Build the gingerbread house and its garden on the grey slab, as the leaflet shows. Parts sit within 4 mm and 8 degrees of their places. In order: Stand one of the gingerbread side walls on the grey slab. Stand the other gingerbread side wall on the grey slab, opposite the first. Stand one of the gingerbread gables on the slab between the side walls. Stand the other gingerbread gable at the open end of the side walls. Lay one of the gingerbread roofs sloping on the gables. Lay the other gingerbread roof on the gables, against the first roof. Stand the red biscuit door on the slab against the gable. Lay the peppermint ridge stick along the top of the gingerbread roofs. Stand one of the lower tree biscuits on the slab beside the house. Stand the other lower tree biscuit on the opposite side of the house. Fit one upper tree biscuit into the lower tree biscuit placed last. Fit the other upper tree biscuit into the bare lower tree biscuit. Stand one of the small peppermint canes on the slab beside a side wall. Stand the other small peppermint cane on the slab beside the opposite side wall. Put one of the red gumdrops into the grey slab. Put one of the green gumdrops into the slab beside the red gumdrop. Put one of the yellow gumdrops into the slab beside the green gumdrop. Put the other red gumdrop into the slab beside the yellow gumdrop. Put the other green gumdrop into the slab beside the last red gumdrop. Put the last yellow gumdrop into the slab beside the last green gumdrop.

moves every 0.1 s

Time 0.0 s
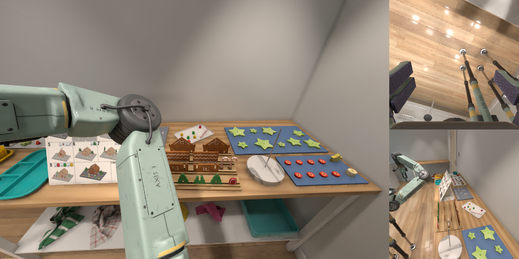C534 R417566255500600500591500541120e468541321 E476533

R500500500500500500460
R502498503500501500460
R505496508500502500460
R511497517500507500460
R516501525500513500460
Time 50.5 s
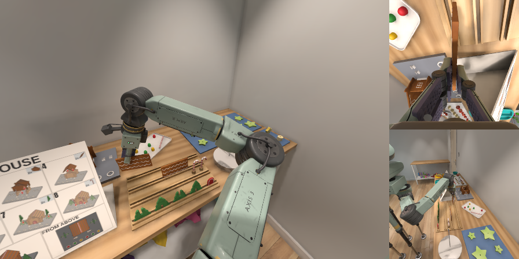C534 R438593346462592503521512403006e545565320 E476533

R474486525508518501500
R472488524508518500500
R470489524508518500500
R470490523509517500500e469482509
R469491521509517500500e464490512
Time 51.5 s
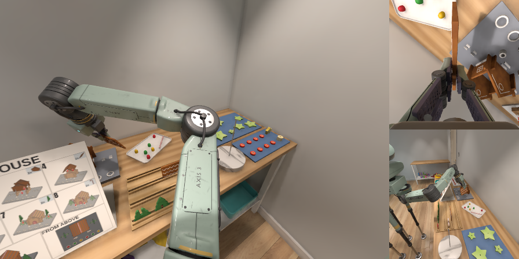C534 R404584366483586548462539416006e505551330 E476533

R463498509508517496500e441498501
R463500507508517496500e437502498
R462502505507517496500e436501492
R462503503507518495500
R464505501507517495500
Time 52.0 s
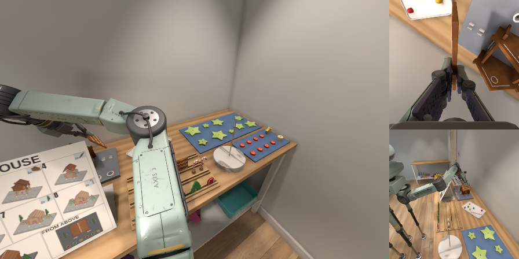C534 R384584370507580560442552438006e472550327 E476533

R463508499507517494500
R465512498506517494500e432510469
R469515496505516495500
R481515497504510496500
R490513497503506497500
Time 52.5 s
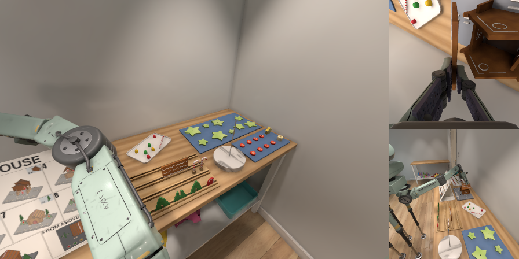C534 R370589368529573562433562458006e440556312 E476533

R497508499
hold
hold
hold
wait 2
R500501500
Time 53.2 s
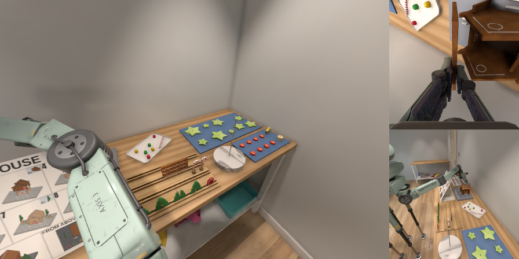C534 R369591368531572562433563460006e437558311 E476533

hold
hold
hold
hold
Re499492496
Re499488494
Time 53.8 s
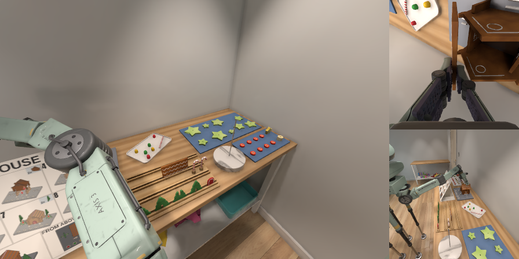C534 R369592368531572562433563460006e437557310 E476533

Re499487494
hold
hold
hold
R499501501
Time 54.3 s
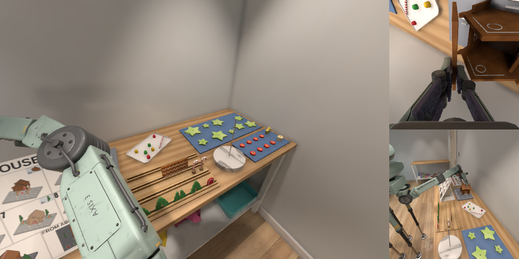C534 R369592368531572562433563460006e437554309 E476533

R498502501
R498504500
R498505499
R499505499499499500500
R499504499
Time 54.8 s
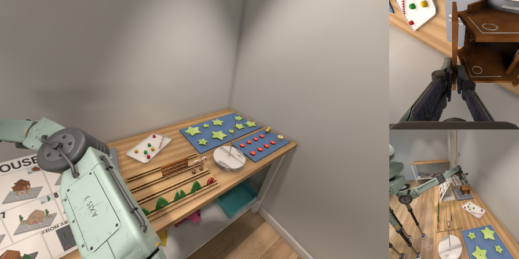C534 R368594368530573562434563459006e437555309 E476533

R499504500500500500500
R499505500
R499504500
hold
hold
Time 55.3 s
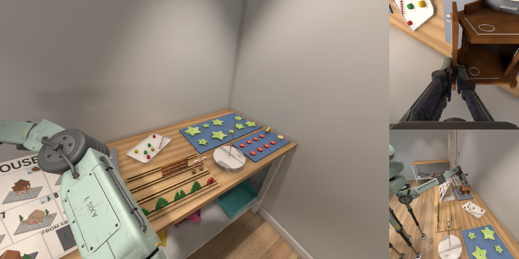C534 R367596368531572562433563460006e436556309 E476533

R500500500500500500535
hold
hold
hold
hold
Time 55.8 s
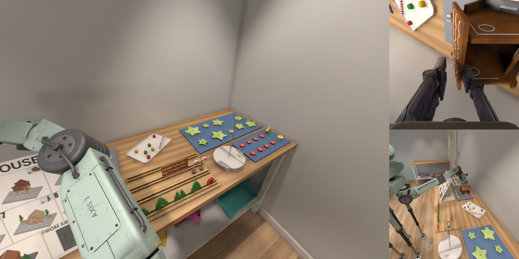C534 R367596368531572562433563460030e436556309 E476533

hold
hold
hold
R500499499
R498496496
R496491492
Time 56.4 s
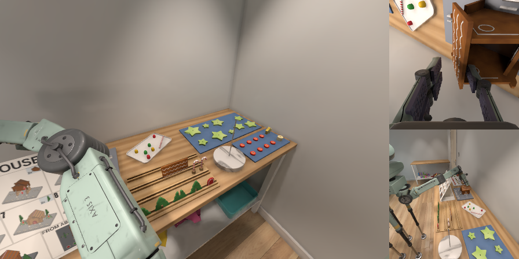C534 R367595367531572562433563460041e436555308 E476533

R494484487
R494480485
R501479487498497500500
R512481492495494501485
R527482498492490501500
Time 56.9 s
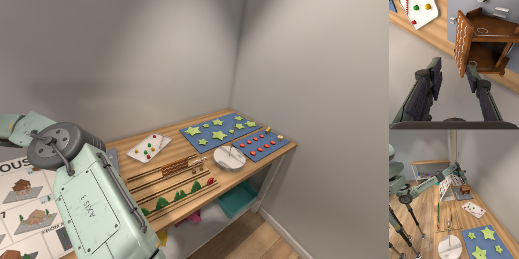C534 R367585361527574561435561455041e439549308 E476533

R538486501490487500500
R546490503488486500500
R548493504488485499500e563490527
R548496504488485498500e560499524
R547499503488486498500e555508522
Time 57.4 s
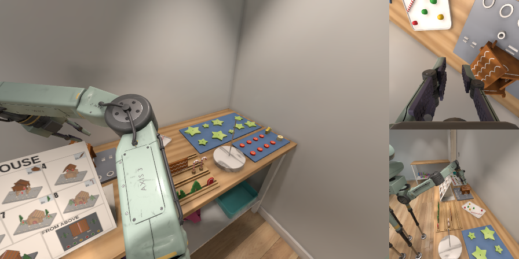C534 R390580362513585551451551429026e471541322 E476533

R548500501488486497500e553510518
R550501500488485496500
R549502498489485495500
R548504496489486495500
R548506495489485494500
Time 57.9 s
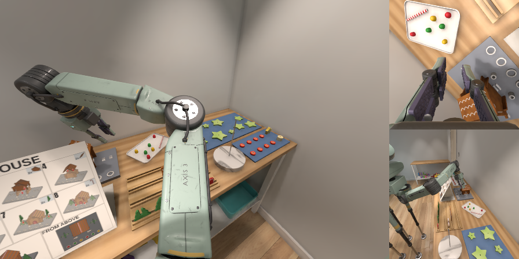C534 R413581362508592538473539412026e498544328 E476533

R547507493489485493500
R548509491490485493500
R548510489490486492500e539503493
R546511488491486492500
R544513487492485491500
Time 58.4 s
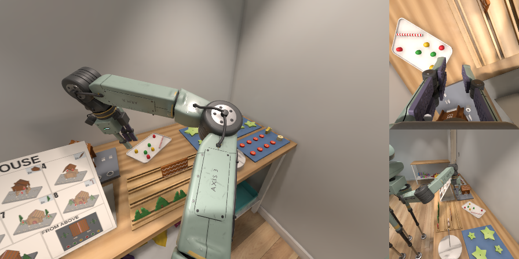C534 R440585357512597523505523403026e519546325 E476533

R544516486492485491500
R542518485492486491500
R541522484493485490500e528504489
R537525485494486489500e525496486
R529529488495487490500e517499490
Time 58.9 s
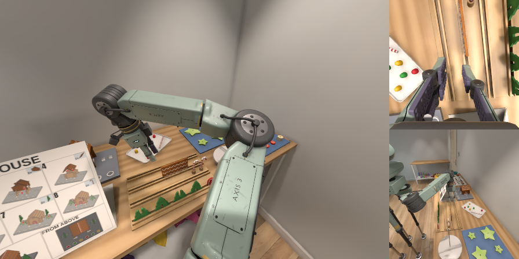C534 R462596349523596517535508407026e535549320 E476533

R521530491496488492500
R511525495497492494500
R504515499498496497500
R501507500
R501502500500500500500
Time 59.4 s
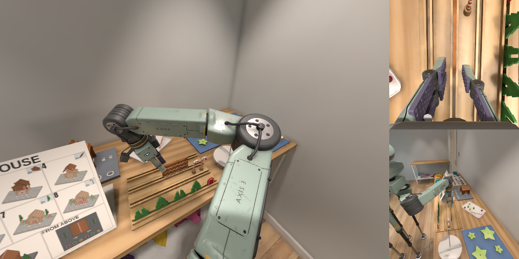C534 R468606346530594516547500412026e539552320 E476533

hold
hold
R499505500
R499511500
R500517500500500499500
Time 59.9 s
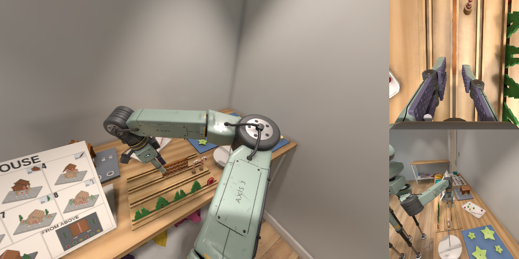C534 R468608346530594516547500412026e538553320 E476533

R500520500
R500519500
R500515500
R500511500
R499509500
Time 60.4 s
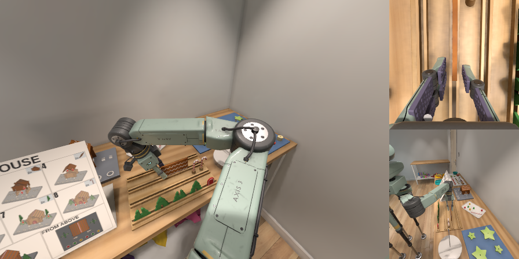C534 R468617346531594516547500412026e538557322 E476533

hold
hold
R501500500500500500481
hold
R500500500
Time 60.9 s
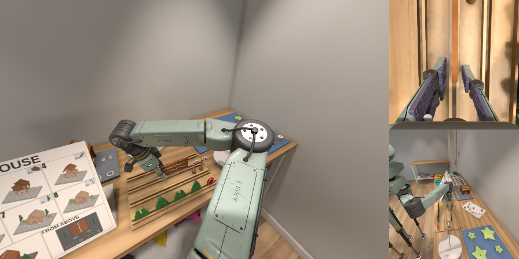C534 R468619346531594516547500412022e538557322 E476533

hold
hold
hold
R500499500
R500493500
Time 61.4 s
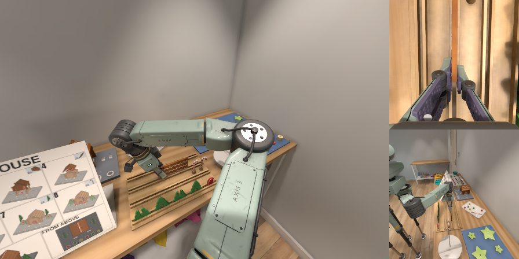C534 R468619346531594516547500412006e538557322 E476533

R500485501
R498475507501498501500
R494467513502496501500
R486460519504491503500
R478459521506487504500
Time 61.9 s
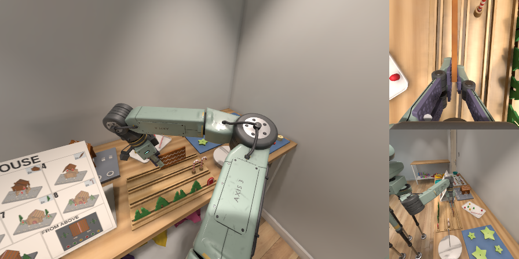C534 R465604351527594521553503415006e537551320 E476533

R471461520507484505500
R467466517507483506500
R464471515506483507500
R463475513506483507500
R462478511506483508500
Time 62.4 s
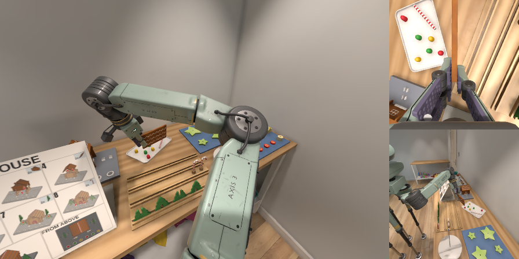C534 R447586360507593537575519436006e530548322 E476533

R462481509506483508500
R460484508505483508500
R461486506505483509500
R461488505504483509500
R460490504504483509500
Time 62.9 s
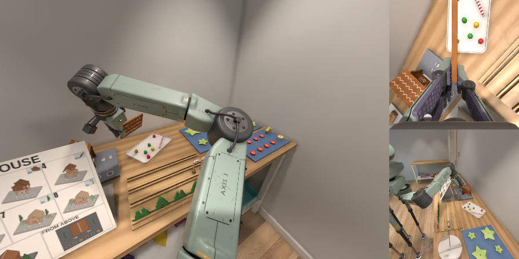C534 R426578364480588542586536464006e523551326 E476533

R460492502503483509500e487517511
R460494501503484509500
R460497499502483510500
R458498497501483510500
R459501495501483510500
